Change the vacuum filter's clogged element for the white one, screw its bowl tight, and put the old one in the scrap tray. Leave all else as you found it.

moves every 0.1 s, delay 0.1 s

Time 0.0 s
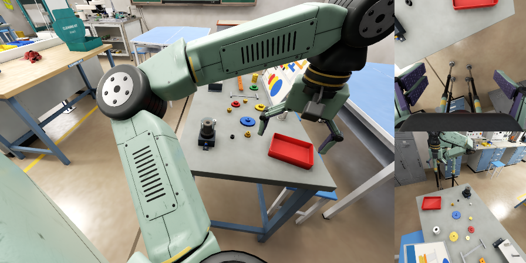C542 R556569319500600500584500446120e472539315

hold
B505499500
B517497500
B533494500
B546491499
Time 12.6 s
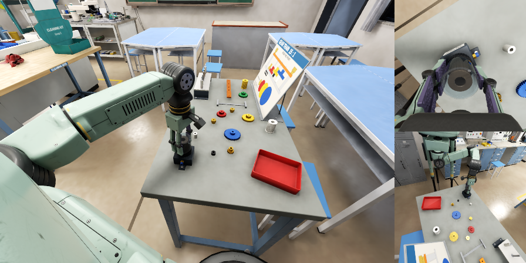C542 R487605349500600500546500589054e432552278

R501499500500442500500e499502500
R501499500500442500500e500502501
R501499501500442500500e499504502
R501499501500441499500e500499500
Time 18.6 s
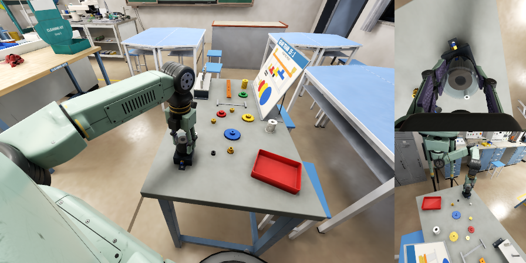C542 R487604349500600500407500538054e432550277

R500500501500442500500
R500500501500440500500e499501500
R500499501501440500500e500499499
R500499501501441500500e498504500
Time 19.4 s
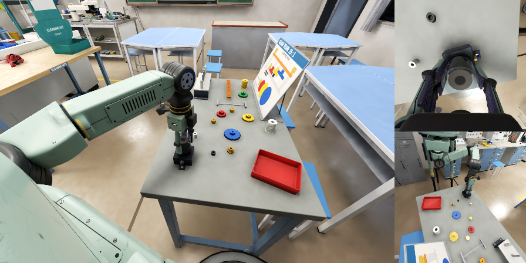C542 R487604349500600500462500408054e432550278

R499497501501440500500e501497499
R499497501500445500500
R499497501501464500500
R499497501501486500500
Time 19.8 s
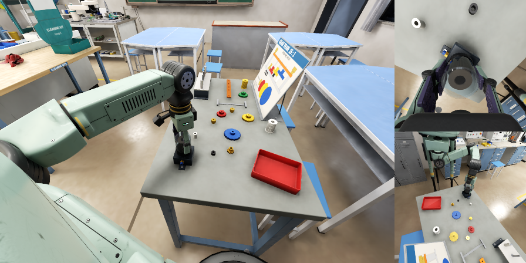C542 R487604349500600500548500412054e433548277

hold
hold
R499498501500502500512
R499499501500507500500
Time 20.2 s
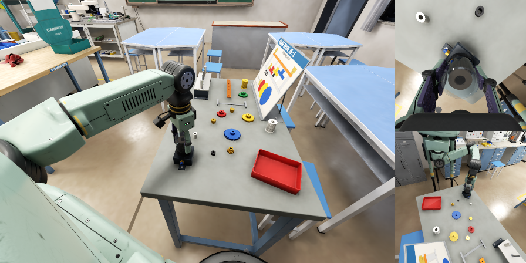C542 R487604349500600500552500415054e433547277

R499500501501525500500
R500501500501545500500
R500501499500556501500
R501500499500559501500e496522508
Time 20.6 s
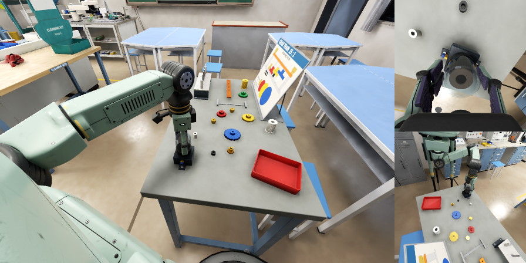C542 R487604349500600500511500401067e432550277

R500500500500558501500
R500500500500558500500
R500500500500557500500e499504501
R500500500500557500500
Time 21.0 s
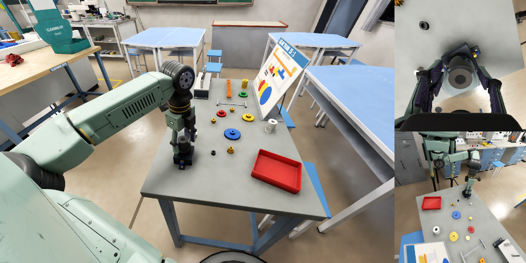C542 R487604349500600500434501425067e431559280

R500500500500557501500e500503502
R500501500500557500500e500498499
R500500500500558500500
R500500500500557500500e500496498
